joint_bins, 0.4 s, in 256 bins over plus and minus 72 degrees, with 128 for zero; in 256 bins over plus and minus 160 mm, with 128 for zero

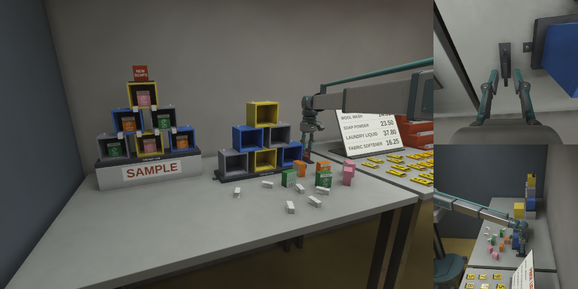R joints 20 84 235 240 0 -85 -17, 924 -320 77, 0 0 -100, 6 100 0, 29. Torso joints 706. Base. Camera 77 427 400, 92 -28 -27, -30 -95 -4

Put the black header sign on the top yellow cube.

128 127 128 128 128 129 128 78 128 128 128 128
